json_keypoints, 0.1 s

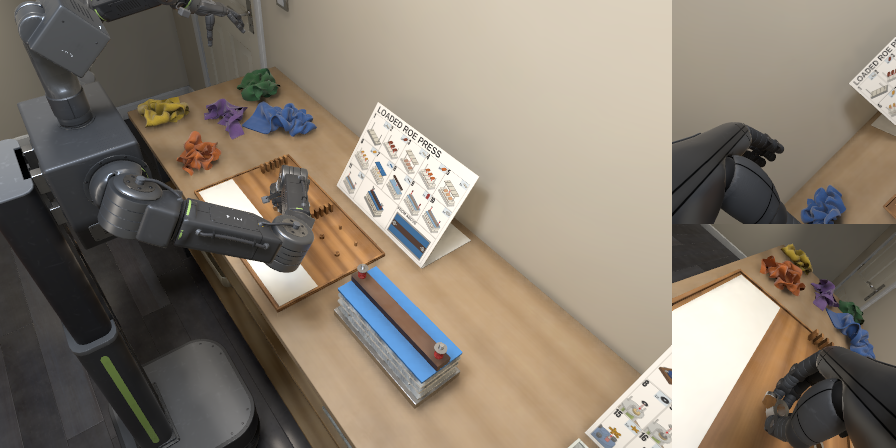R 470 29 66, 0 -1 -100, 13 99 -1, 11, tips 13 28 104, 20 51 105, 6 53 105, -8 36 47, -18 35 42. L 510 354 451, 20 -3 -98, -98 9 -20, 81, tips 13 10 103, 18 -89 104, 3 -90 105, -11 -90 102, -24 -88 86. Base. Camera 17 -951 1082, 39 58 -71, 84 -55 0
{"right": {"points": [469.5, 30.1, 186.4, 467.7, 13.7, 66.5, 471.8, 44.6, 66.3], "thumb": [12.6, 28.2, 104.2], "index": [19.7, 51.2, 104.7], "middle": [5.9, 52.7, 104.9], "ring": [-8.5, 36.1, 47.0], "little": [-18.3, 35.2, 42.3]}, "left": {"points": [486.7, 357.0, 568.2, 461.3, 358.3, 440.6, 559.4, 348.9, 460.6], "thumb": [12.6, 10.3, 103.3], "index": [17.7, -89.0, 104.3], "middle": [3.3, -89.5, 105.2], "ring": [-10.5, -90.1, 102.1], "little": [-23.7, -87.9, 85.7]}, "base": [0.0, 0.0, 0.000]}

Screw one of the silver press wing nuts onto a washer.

{"right": {"points": [471.0, 23.8, 185.8, 469.7, 13.5, 65.9, 472.4, 33.3, 65.8], "thumb": [13.6, 40.6, 100.2], "index": [18.7, 46.0, 102.9], "middle": [5.4, 45.6, 101.9], "ring": [-8.6, 36.3, 47.0], "little": [-17.7, 34.4, 42.9]}, "left": {"points": [488.6, 348.3, 569.6, 463.0, 350.4, 442.1, 561.2, 340.9, 461.9]}}
